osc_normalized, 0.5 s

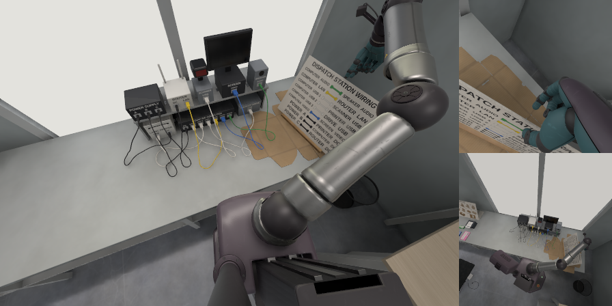R 555 -411 316, -15 31 -94, 40 -85 -35, 21, tips 15 22 124, 15 72 125, 6 43 74, -10 40 66, -21 39 60. Base. Head -6 61. Camera 8 144 750, 48 -5 -87, -11 -99 0

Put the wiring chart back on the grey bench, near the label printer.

[-0.012, 0.031, -0.103, 0.000, 0.000, 0.000, 0.59, 0.000, 0.016, 0.000, 0.001, -0.014, -0.002, 0.000, 0.000, 0.000, 0.000, 0.000, 0.000, 0.000, 0.000, 0.000, 0.000, 0.000, 0.000, 0.000, 0.000]
